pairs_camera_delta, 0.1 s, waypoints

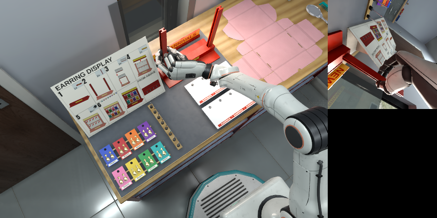R 5 -243 1045, -54 -76 36, -84 51 -20, 17, tips 22 46 177, 34 85 178, 9 85 177, -15 61 79, -31 60 72. Base. Camera 1096, 0 -36 -93

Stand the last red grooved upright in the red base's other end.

position x=+6 y=+12 z=+4 rotation rx=+0.4 ry=-0.3 rz=+0.0 grip=-15 thumb thumb_x=+5 thumb_y=+40 thumb_z=-16 index index_x=-4 index_y=-21 index_z=-8 middle middle_x=-1 middle_y=-17 middle_z=-7 ring ring_x=+0 ring_y=+0 ring_z=+0 little little_x=+1 little_y=-1 little_z=+0
